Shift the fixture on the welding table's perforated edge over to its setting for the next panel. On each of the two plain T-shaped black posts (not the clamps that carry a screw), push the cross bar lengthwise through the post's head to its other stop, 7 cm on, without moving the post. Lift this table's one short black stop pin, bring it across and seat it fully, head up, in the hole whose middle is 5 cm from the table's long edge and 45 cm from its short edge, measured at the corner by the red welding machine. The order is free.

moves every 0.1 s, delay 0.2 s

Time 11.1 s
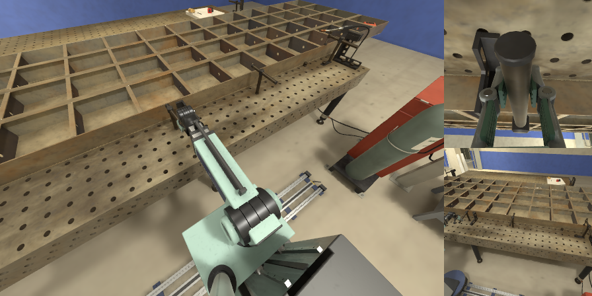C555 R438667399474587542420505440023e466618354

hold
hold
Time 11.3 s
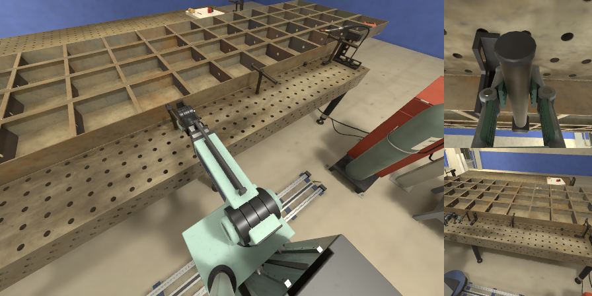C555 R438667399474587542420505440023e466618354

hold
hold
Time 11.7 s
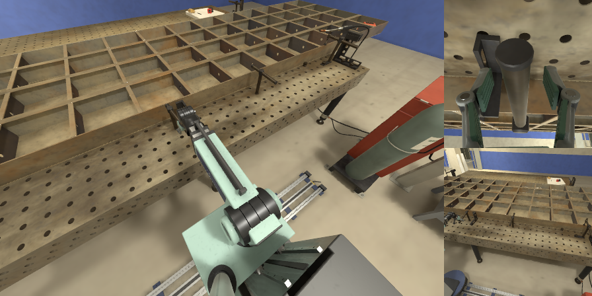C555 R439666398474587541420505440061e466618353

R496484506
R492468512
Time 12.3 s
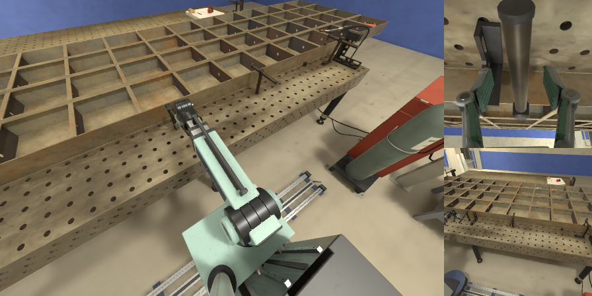C555 R436657402474587541420505440061e464612356

R486468521
hold
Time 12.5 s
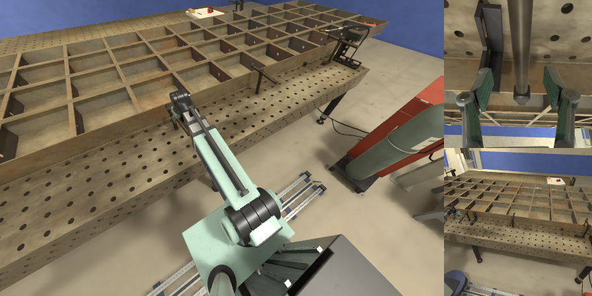C555 R433648407474587541420505440061e461604361

R497493505
hold
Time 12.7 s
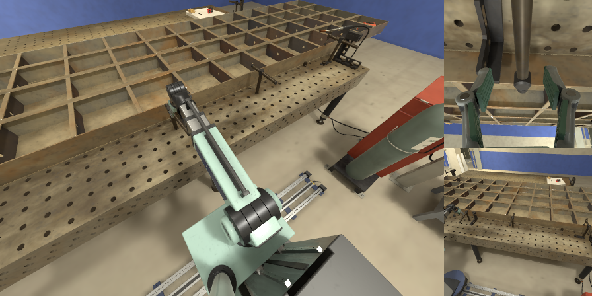C555 R431643410474587541420505440061e459599365

hold
hold
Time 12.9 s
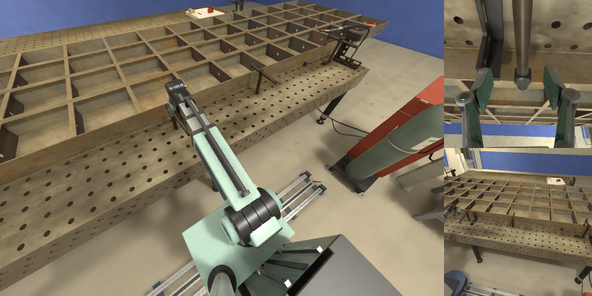C555 R430642411474587541420505440061e458598367

hold
B500497500
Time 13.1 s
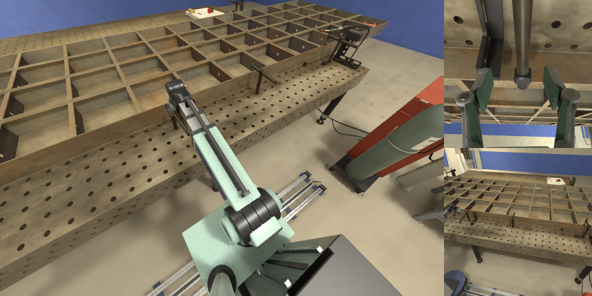C555 R430642411474587541420505440061e458598367

B500492501
B500487502
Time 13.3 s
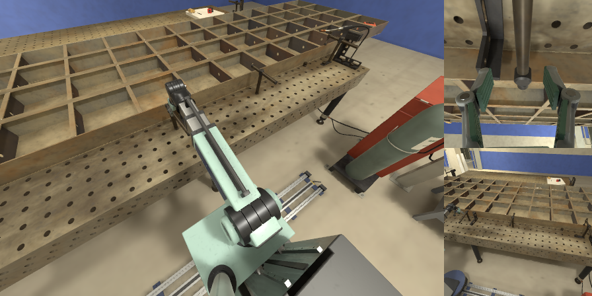C555 R430642411474587541420505440061e458598367

B500482503
B500477504
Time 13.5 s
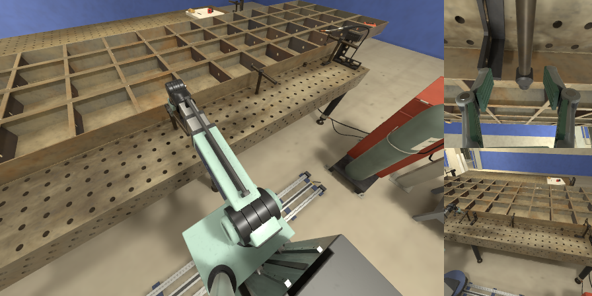C555 R431642411474587541420505440061e458598366

B500471504
B500466505
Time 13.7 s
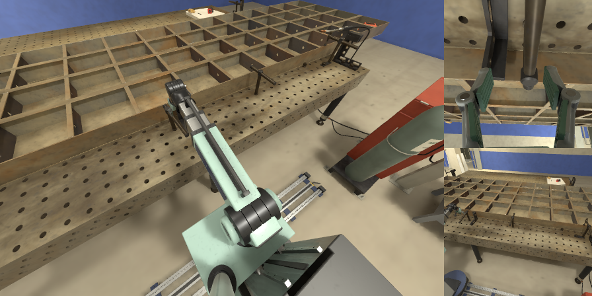C555 R431642411474587541420505440061e457598366

B500462506
B499458506
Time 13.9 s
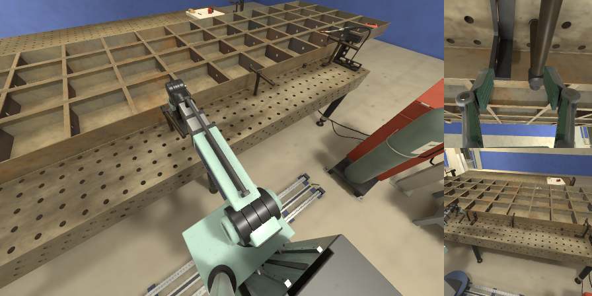C555 R431642411474587541420505440061e457598366

B499453507
B499449507
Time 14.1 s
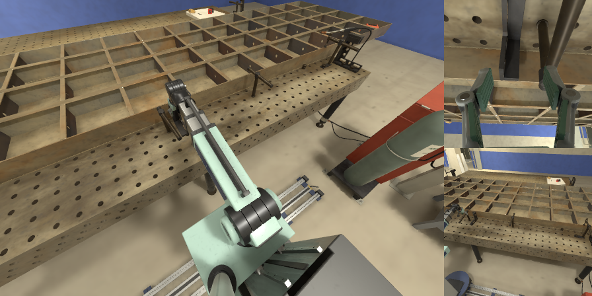C555 R431642411474587541420505440061e456598366

B498445508
B498442509
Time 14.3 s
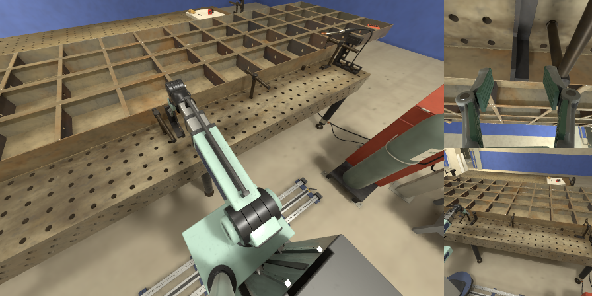C555 R430642411474587541420505440061e456598366

B498438510
B497435510
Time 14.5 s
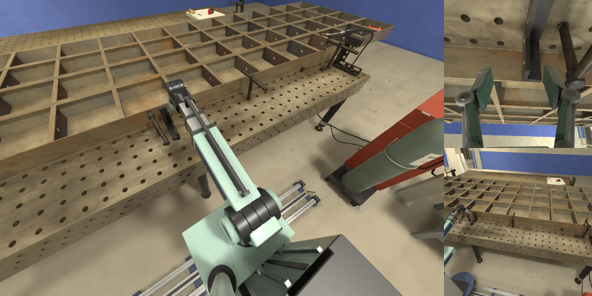C555 R430642411474587541420505440061e456598366

B496432510
B496430510
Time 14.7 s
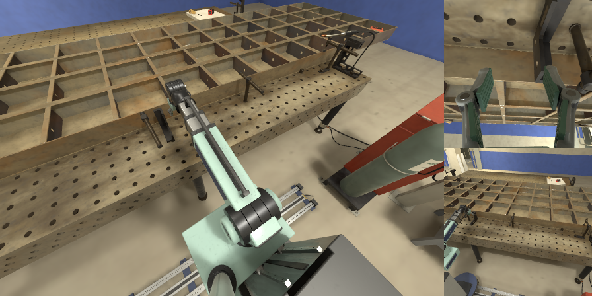C555 R431642411474587541420505440061e456598365

B495428510
B494426511
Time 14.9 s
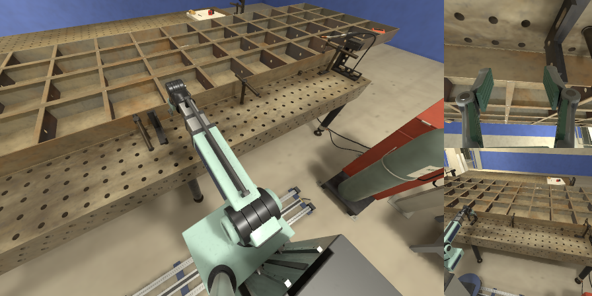C555 R430642411474587541420505440061e455598365

B494424511
B494423511
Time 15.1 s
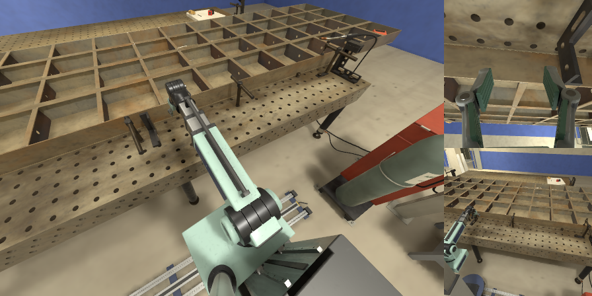C555 R431642411474587541420505440061e455598365

B492423511
B491423512
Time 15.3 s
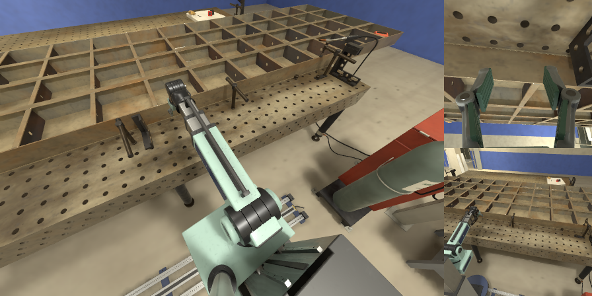C555 R430642411474587541420505440061e455598365

B491423512
B491423512
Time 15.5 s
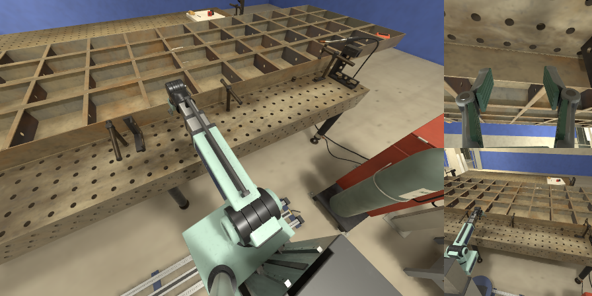C555 R430642411474587541420505440061e455598365

B490424511
B489425511
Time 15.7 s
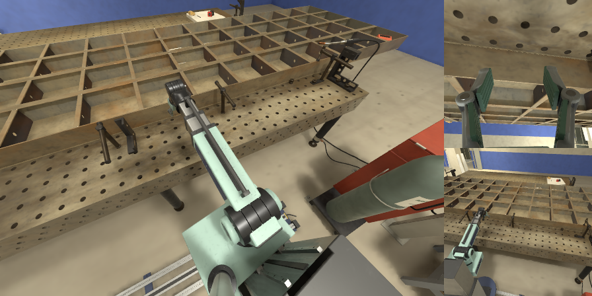C555 R430642411474587541420505440061e455598365

B489427511
B489429511
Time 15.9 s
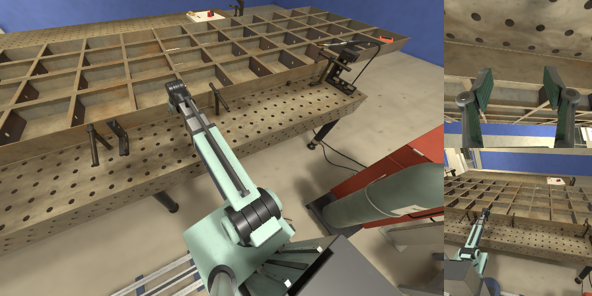C555 R430642411474587541420505440061e455598365

B489431510
B489434510
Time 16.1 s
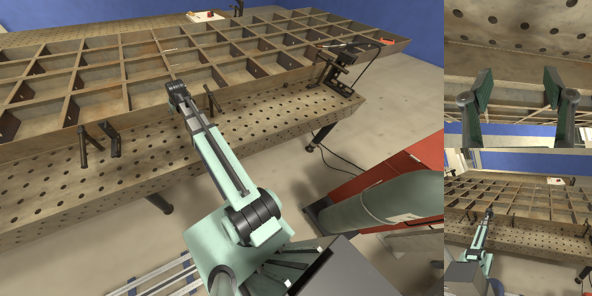C555 R430642411474587541420505440061e455598365

B488437509
B488440509
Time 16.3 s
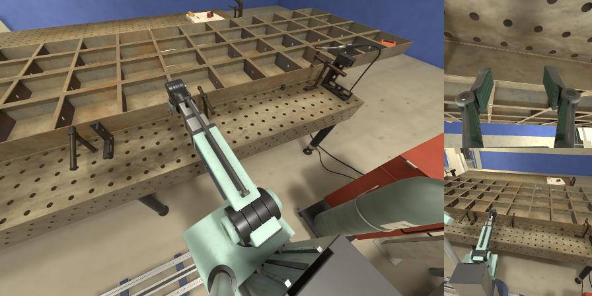C555 R430642411474587541420505440061e455598365

B489443509
B490447508
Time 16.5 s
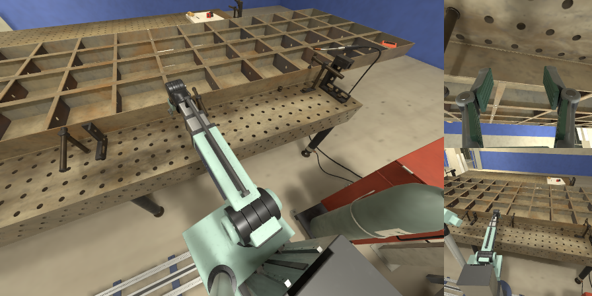C555 R430642411474587541420505440061e455598366

R499500500 B490451507
B490455507
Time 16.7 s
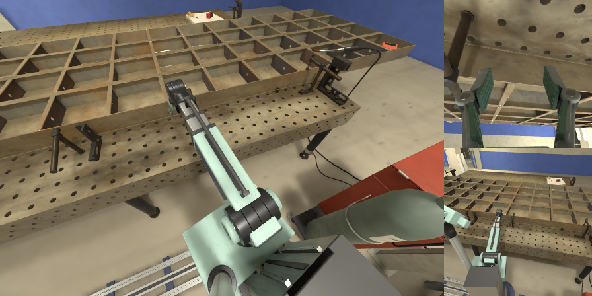C555 R430642411474587541420505440061e455598366

B491459507
B492464506
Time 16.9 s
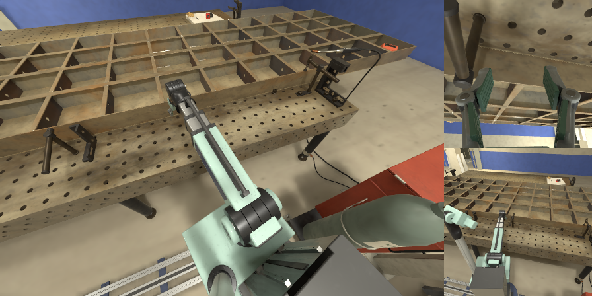C555 R430642411474587541420505440061e456598366

B492469504
B493474504
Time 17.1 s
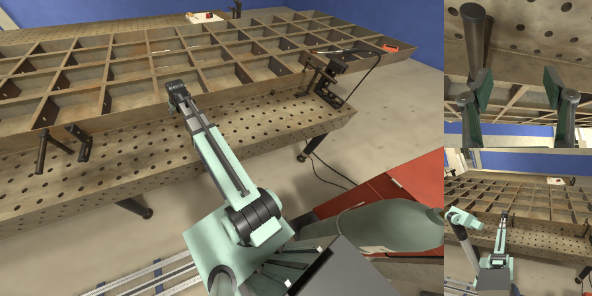C555 R430642411474587541420505440061e456598366

B495478503
B497483503
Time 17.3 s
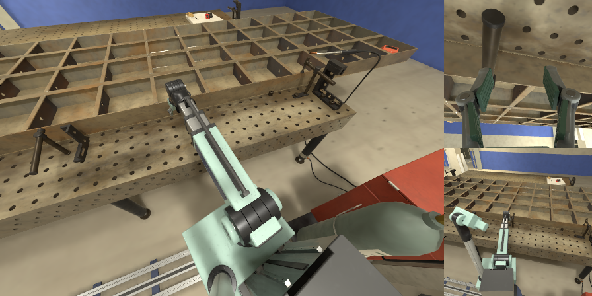C555 R430642411474587541420505440061e456598366

hold
hold
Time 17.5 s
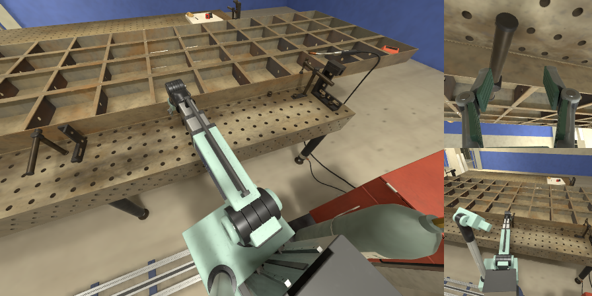C555 R430642411474587541420505440061e457598366

hold
hold
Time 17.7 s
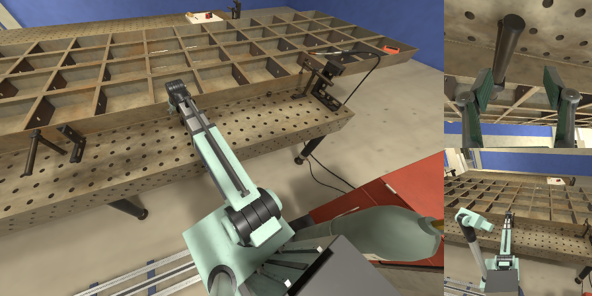C555 R430642411474587541420504440061e457598367

hold
hold
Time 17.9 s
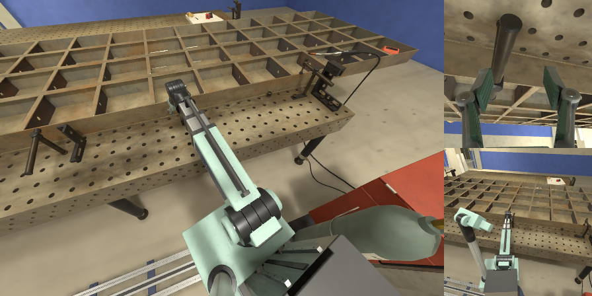C555 R430642411474587541420505440061e458598367

R503502503498507503500
R506505506497513505500
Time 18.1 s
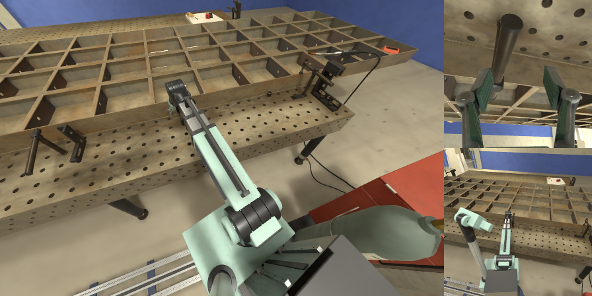C555 R430642411474587541420505440061e458598367

R508507508496519508500
R508510510495521508500
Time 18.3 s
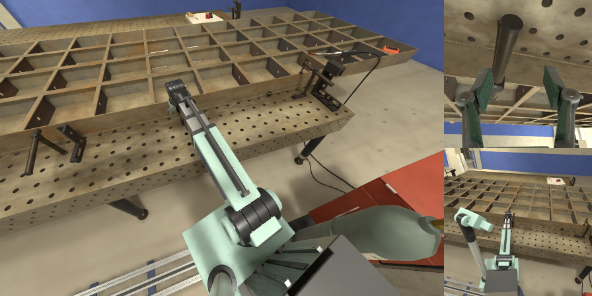C555 R431642411474587541419503442061e458598367

R506518513496519508500
R503526517496516506500
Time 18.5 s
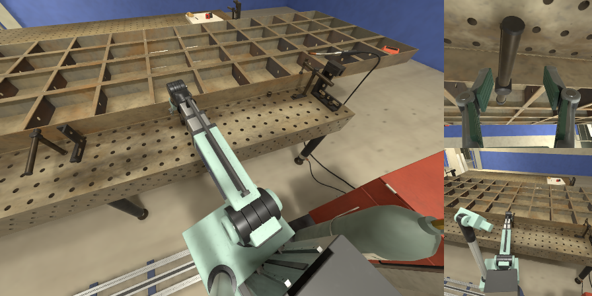C555 R432643413475587542413499451061e459598367

R498535520
R494538520
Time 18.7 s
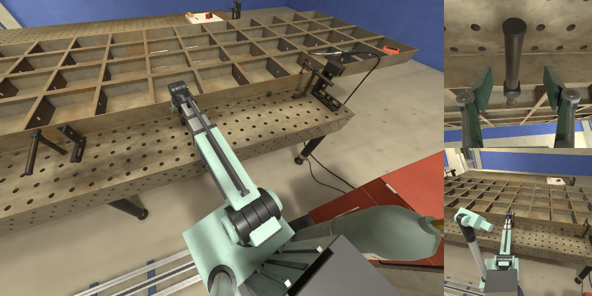C555 R433646415475587542409494460061e459600369

R492535518500502501500
R493528514
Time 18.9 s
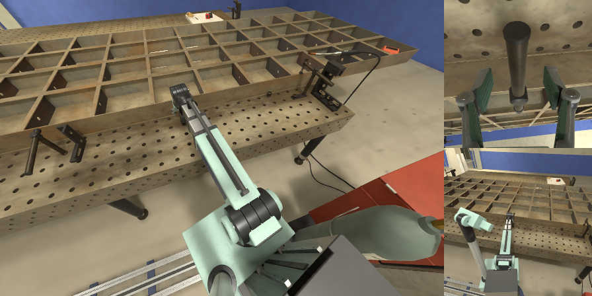C555 R433651418476587542407491465061e459604371

R495518509
hold
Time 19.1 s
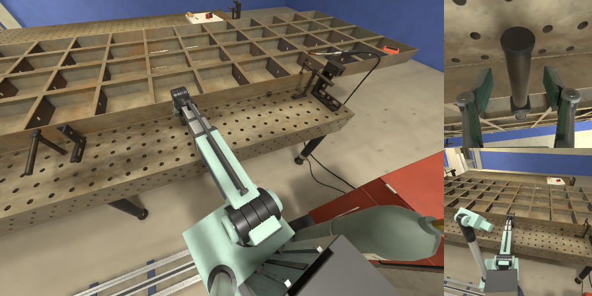C555 R431657420476587542406491466061e457609374

hold
hold
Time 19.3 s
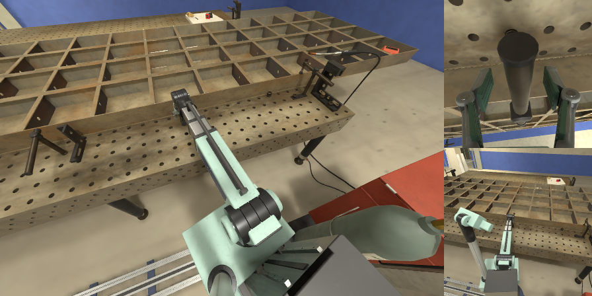C555 R431660422476587543406491466061e457612376

hold
R500500500500500500460
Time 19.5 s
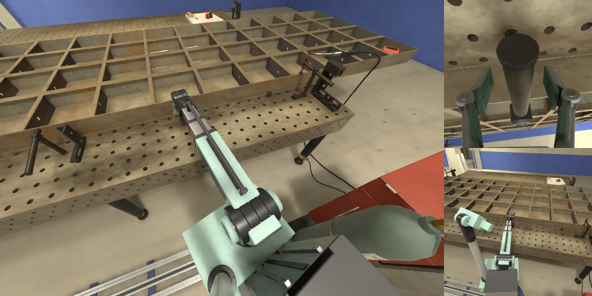C555 R430660422476587543406491466061e456613376

R500500500500500500460
R500500500500500500460
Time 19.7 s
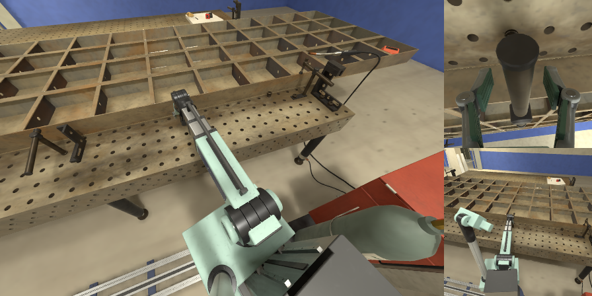C555 R430660422476587543406491466061e456613376

R500500500500500500460
R500500500500500500476
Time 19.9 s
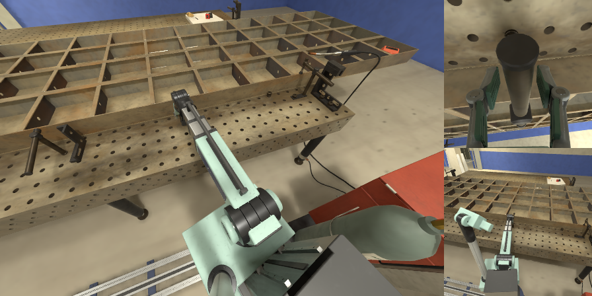C555 R430660422476587543406491466033e456613376

hold
R501501499
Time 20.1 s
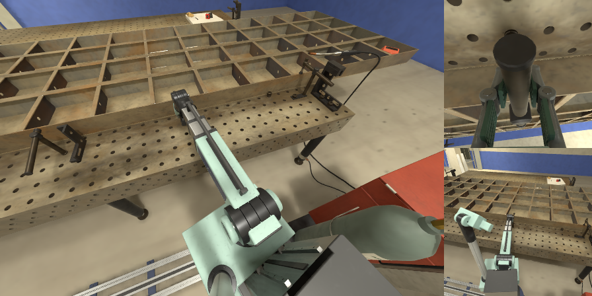C555 R430660422476587543406491466024e456613376

R502502495
R504504489
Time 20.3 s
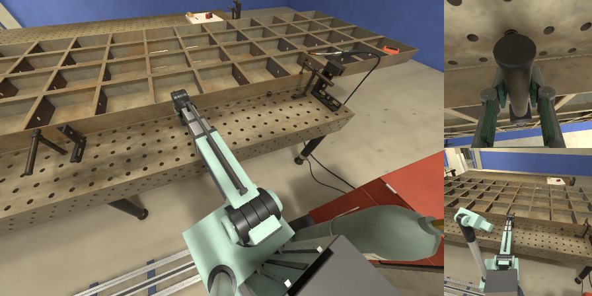C555 R430660422476587543406491466023e456612376

R507505481
R510506472
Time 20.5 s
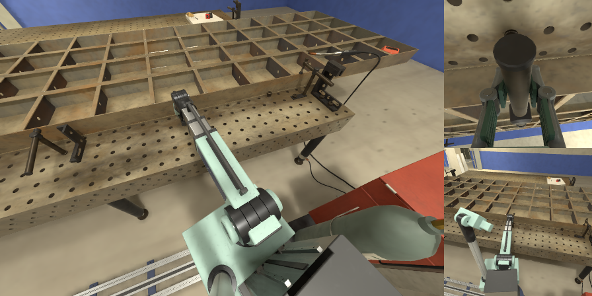C555 R431660422476587543406491466023e456613376

R513505466
R514504462
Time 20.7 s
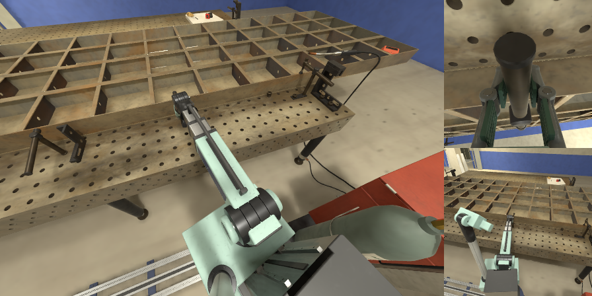C555 R431661419475587544407490466024e458614373

R514504463
R513504465
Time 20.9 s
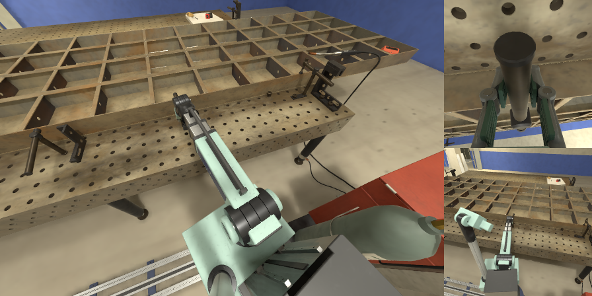C555 R433662414475587544407490466023e459614369

R511503471
R509502477
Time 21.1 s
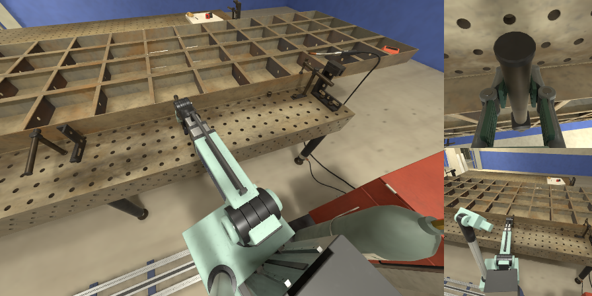C555 R435663409475587544407490466023e461615364

R506501485
hold
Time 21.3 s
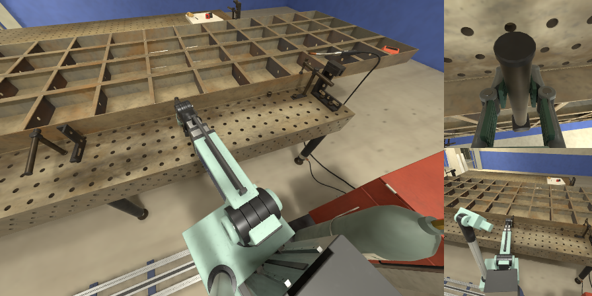C555 R437663404475587544407490466023e463615359

hold
R502500495498500499537
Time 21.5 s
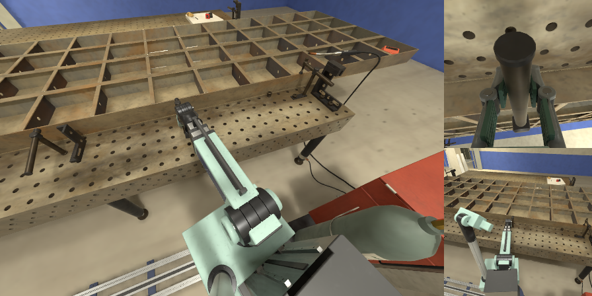C555 R437663403475586544407490466023e464616356

hold
hold
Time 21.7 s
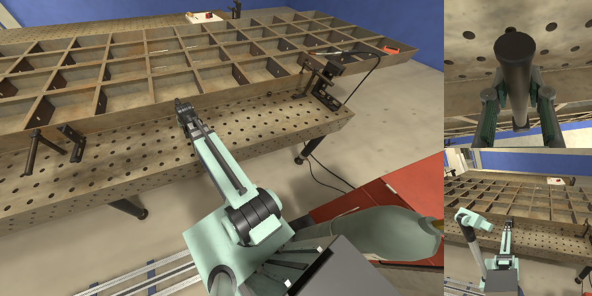C555 R437663403475586544407490466023e464616356

hold
hold
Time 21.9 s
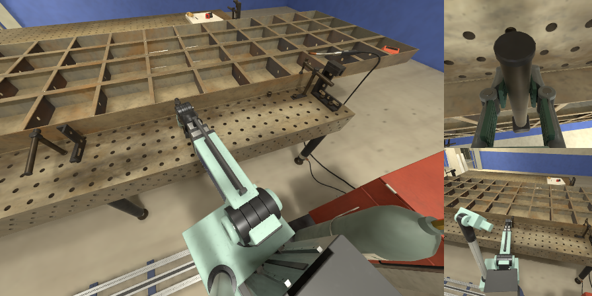C555 R437664402475587543407490466027e464616356

hold
R500497500
